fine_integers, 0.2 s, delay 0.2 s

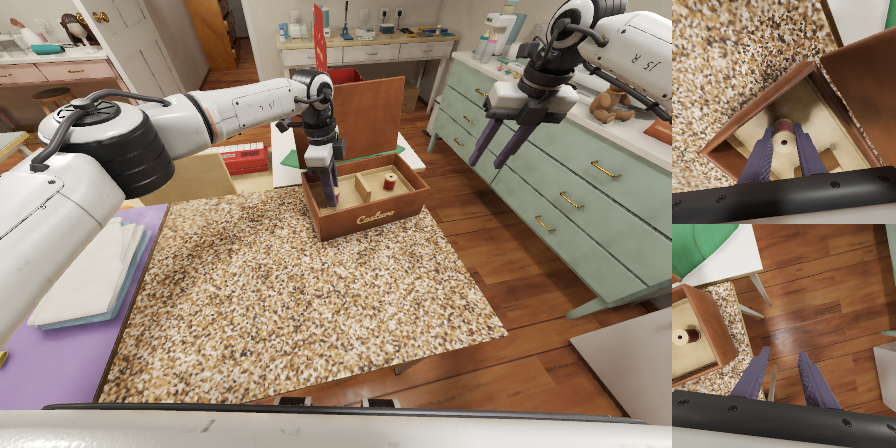R 616 -351 160, 13 -3 -99, -17 -99 0, 46. L 586 17 64, -2 -14 -99, 99 -16 0, 31. Base. Head 1 50. Camera 147 1 475, 64 1 -77, 2 -100 0
61561,-35097,16003,31094,-2624,2103,4605,58568,1707,6433,23183,19747,-1623,3116,0,0,0,189,8731

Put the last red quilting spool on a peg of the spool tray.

61576,-35103,15984,31094,-2625,2099,4605,58568,1706,6332,23178,19752,-1604,4206,10,-18,-4,164,8728
